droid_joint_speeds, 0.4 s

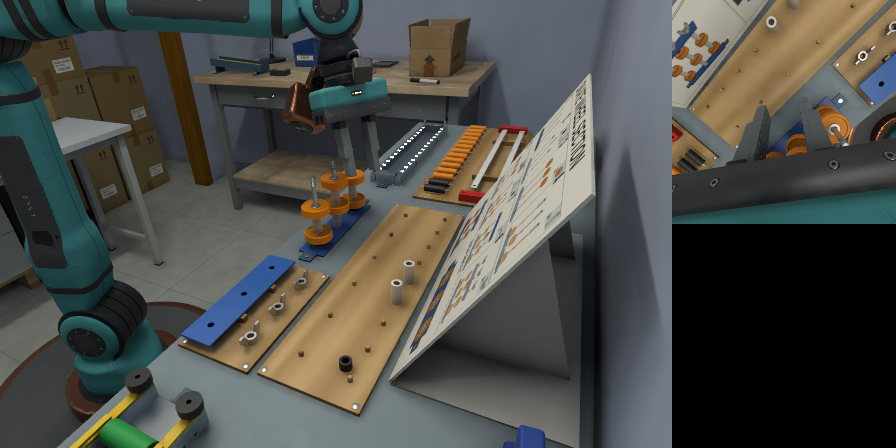R joints -21 -5 101 -14 75 -121, 621 162 148, 23 -16 -96, -57 -82 0, 32. Camera 869 -404 397, -41 77 -49, 90 43 -6

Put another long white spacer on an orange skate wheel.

[0.23, 0.06, 0.08, 0.12, -0.41, -0.86, 0.71]
